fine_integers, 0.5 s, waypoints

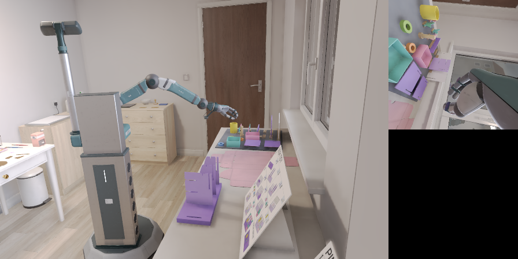R 154 -816 231, -42 -72 -56, 77 -60 20, 18, tips 15 30 124, 21 63 125, 4 64 126. Base. Camera -1626 -640 669, 96 5 -28, 4 -100 -5
15372,-81582,23115,21743,9241,-10078,1836,1495,3015,12438,2105,6325,12502,357,6376,12574,0,0,0

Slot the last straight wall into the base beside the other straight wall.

15446,-81585,23098,21744,9241,-10095,1862,1564,2948,12443,2162,6410,12511,360,6382,12571,8857,-321,-734
